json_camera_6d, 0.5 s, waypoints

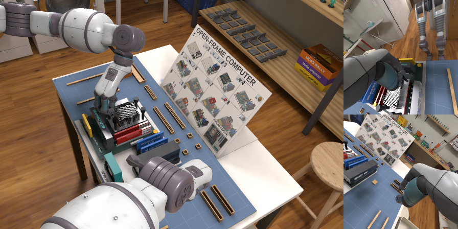R 40 208 817, -8 66 75, 73 -47 49, 8, tips 21 38 153, 23 79 155, 8 55 93. L -219 -28 1102, -7 66 75, 42 -66 62, 5, tips 19 -47 152, 36 -77 155, 7 -67 152. Camera 926, 8 -66 -75
{"right": {"position": [0.040, 0.208, 0.817], "rotation": [-0.678, -0.588, 0.442, 0.731, -0.474, 0.491], "gripper": 0.008, "thumb": [0.021, 0.038, 0.153], "index": [0.023, 0.079, 0.155], "middle": [0.008, 0.055, 0.093]}, "left": {"position": [-0.219, -0.028, 1.102], "rotation": [-0.906, -0.358, 0.224, 0.416, -0.664, 0.621], "gripper": 0.005, "thumb": [0.019, -0.047, 0.152], "index": [0.036, -0.077, 0.155], "middle": [0.007, -0.067, 0.152]}}

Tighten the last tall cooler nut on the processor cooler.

{"right": {"position": [0.040, 0.207, 0.816], "rotation": [-0.678, -0.587, 0.443, 0.731, -0.475, 0.490], "gripper": 0.008, "thumb": [0.021, 0.038, 0.153], "index": [0.023, 0.079, 0.155], "middle": [0.008, 0.055, 0.093]}, "left": {"position": [-0.222, -0.029, 1.101], "rotation": [-0.905, -0.361, 0.227, 0.420, -0.665, 0.617], "gripper": 0.027, "thumb": [0.021, -0.036, 0.154], "index": [0.033, -0.081, 0.155], "middle": [0.009, -0.081, 0.155]}}
